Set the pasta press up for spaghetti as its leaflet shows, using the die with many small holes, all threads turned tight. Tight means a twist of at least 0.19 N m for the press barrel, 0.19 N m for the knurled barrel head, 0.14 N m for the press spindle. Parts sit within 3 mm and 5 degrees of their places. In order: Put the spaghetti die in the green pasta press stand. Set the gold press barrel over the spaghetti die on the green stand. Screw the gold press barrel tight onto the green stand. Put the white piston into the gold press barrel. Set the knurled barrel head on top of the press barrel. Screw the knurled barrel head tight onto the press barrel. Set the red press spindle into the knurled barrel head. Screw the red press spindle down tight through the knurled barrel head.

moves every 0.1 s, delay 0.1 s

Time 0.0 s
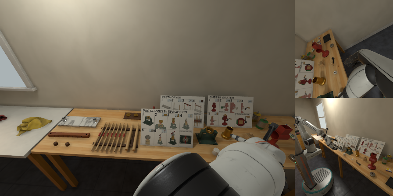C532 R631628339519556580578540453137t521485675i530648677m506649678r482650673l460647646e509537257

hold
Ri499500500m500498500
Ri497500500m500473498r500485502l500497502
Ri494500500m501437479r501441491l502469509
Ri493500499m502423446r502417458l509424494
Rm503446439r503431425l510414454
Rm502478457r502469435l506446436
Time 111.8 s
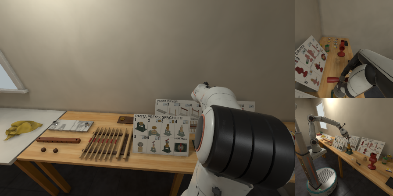C532 R612620388522588541588500453008t523545677i522584678m510564589r486560580l469559573e533535281

R497500500500520500500
R498500500500520500500
R498500500500519500500
R498500501500519501500
R498500501499519501500
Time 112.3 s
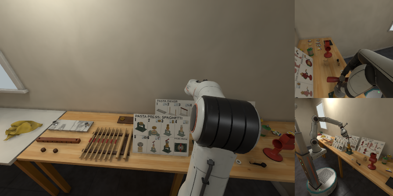C532 R612620388536588531565500424008t523545677i522584678m510564589r486560580l469559573e536540296

R498500501499519500500
R498500501500518500500
R498497500500511500500
R499494499500504500500
hold
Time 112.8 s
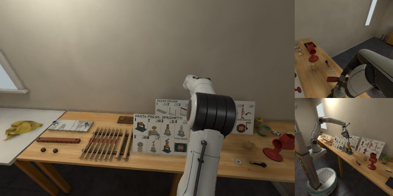C532 R611620388543588519542499409007t522546677i522585678m510564589r486560580l469559573e538544306

hold
R499498498500500500500
hold
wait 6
Rt502518495i502486496
R499499499t501509498i501493498
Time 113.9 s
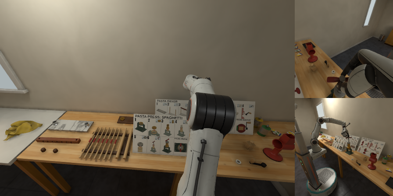C532 R611620388543588519541499409008t522546677i522585678m510564589r486560580l469559573e539545307

Rt500499500i500500499
Ri500501500
Rt500498500i500501500
Rt500498500i500502500
R500499498t500497500i499503500
Rt500496500i499505500m500501504r501498505l499500503
Rt500498500m499500507l500497507
Rm500496509r501496507l500498504
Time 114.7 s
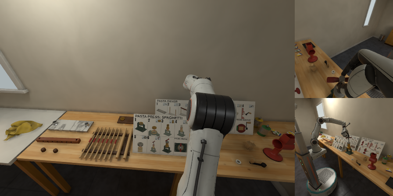C532 R612620388543588519541499409015t522541677i521590678m510564590r486560581l469559573e539545307

Rm499498509r499499508l502498507
R499492500m499501505l501499505
R499480502500499500500m499502505r499501505l501499505
R499478503498495500500m500500503r500500503
R500487502494489500500m500500503l501499502
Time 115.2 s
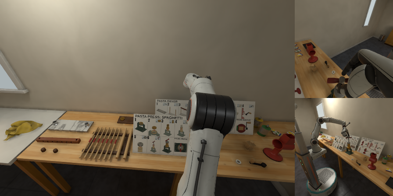C532 R611616388543588519542499409017t522540677i521593678m509563601r486557592l469556583e539544307

R500496502492485499500m500500502
R500498502491484498500m500500502
R499497503491484499500i500499500m499500502
R500497503492485499500i501499500m499500501
R500498503492485499500
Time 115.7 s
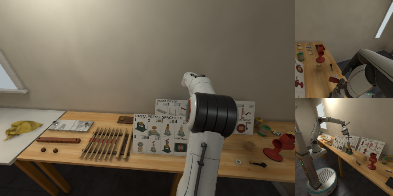C532 R611613390538591516565485426016t522540677i522593678m508562605r486557594l470555585e536542303

R499498503491484499500
R499498503491484499500
R499498504492485499500
R499499504492485499500
R499498504492484499500m499500500
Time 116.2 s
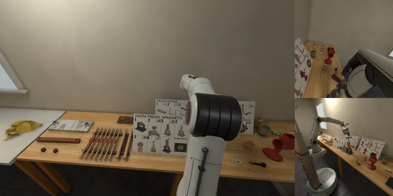C532 R611612392536593511582474449016t522540677i523593678m508562605r486557594l470555585e535541300

R499498503492484499500
R499498503492485499500
R499498504492485499500i501500500m499500500
R499499504491484499500
R500498504492484499500m499500500
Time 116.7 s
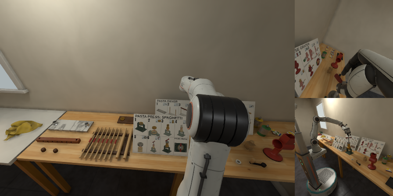C532 R610612395535594506592467480016t522540677i523592678m507562605r486557594l470555585e534539295

R500498503492485499500i501500500
R499498503492485499500
R498498504492486499500m499500500
R499498502495490500500
R500499500498495500500
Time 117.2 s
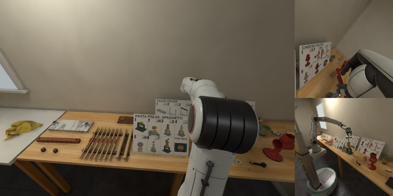C532 R610611397536593500593465512016t522540677i525592678m506562605r486557594l470555585e533538291

R500499499
Rm499500500
Ri502500500m498500500
Rt508504500i502509501m498500502
Rt542523494i501534501m498503525r500499511l500500502
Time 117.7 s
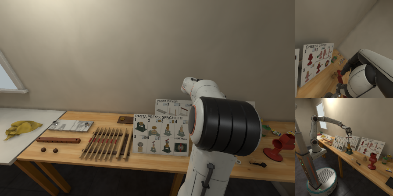C532 R610611397536593500592465517016t522540677i527592678m505562606r486557594l470555585e533537290

Rt566549476i506575487m499541564r497517554l499501524
Rt561571453i512587470m500613561r490580575l488536559
Rt523578440i512570461m498647513r490640534l472597547
Rt485562451i508537471m495604478r493625488l474614507
Rt488529475i501510490m499541476r499554479l485573482
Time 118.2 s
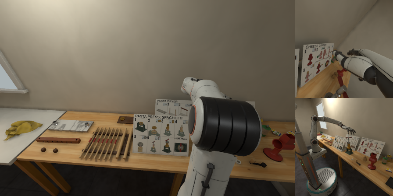C532 R610611397536593500592465517047t598626621i541696646m504692666r476667666l450622649e533537290

Rt495507494i496493507m500510491r500511492l499521486
Rt503486510i488461530m500470519r501485512l500502498
Rt490467519i486416540m501395520r503428522l502474515
Rt472449516i489385525m503359471r508374487l515415511
Rt455440499i495415507m505397437r509386442l523393470
